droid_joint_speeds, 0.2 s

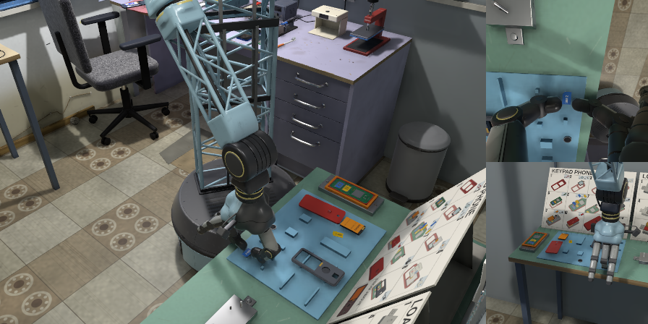R joints 38 86 38 78 111 -41 -6, 769 -168 14, 0 0 -100, -82 -58 -1, 15, tips 0 -20 158, 30 124 157, 0 18 160, -30 124 157. Torso joints 789. Camera 1421 -356 798, -77 20 -61, 26 97 0

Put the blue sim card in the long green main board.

[0.00, 0.00, 0.00, 0.00, 0.00, 0.00, 0.00, 0.90, 0.000, 0.005, 0.000, 0.000, 0.000, 0.000, 0.000, 0.000, 0.000, 0.000, 0.000, 0.000, 0.000]
